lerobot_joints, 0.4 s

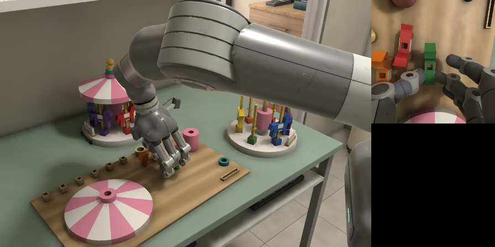R joints -28 70 -61 92 31 76 138, 588 -157 58, -21 -13 -97, -89 45 13, 11, tips 0 -24 176, 30 30 178, 0 10 176, -30 30 178. Torso joints 830. Base. Camera 273 569 635, 29 -82 -50, -94 -34 1
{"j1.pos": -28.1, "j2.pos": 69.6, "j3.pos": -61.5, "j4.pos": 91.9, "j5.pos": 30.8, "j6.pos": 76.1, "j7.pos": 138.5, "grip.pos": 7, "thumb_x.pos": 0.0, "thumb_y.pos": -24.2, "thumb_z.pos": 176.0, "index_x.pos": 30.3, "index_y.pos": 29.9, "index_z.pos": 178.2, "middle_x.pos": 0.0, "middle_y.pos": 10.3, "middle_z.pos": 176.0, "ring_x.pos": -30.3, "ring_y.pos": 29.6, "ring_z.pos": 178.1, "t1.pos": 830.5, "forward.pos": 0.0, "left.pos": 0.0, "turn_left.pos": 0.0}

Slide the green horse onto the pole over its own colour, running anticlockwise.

{"j1.pos": -27.7, "j2.pos": 65.0, "j3.pos": -62.0, "j4.pos": 92.6, "j5.pos": 26.2, "j6.pos": 78.1, "j7.pos": 133.1, "grip.pos": 0, "thumb_x.pos": 0.0, "thumb_y.pos": -16.3, "thumb_z.pos": 174.1, "index_x.pos": 30.3, "index_y.pos": 29.8, "index_z.pos": 178.3, "middle_x.pos": 0.0, "middle_y.pos": -0.4, "middle_z.pos": 171.2, "ring_x.pos": -30.3, "ring_y.pos": 29.5, "ring_z.pos": 178.1, "t1.pos": 830.6, "forward.pos": 0.0, "left.pos": 0.0, "turn_left.pos": 0.0}
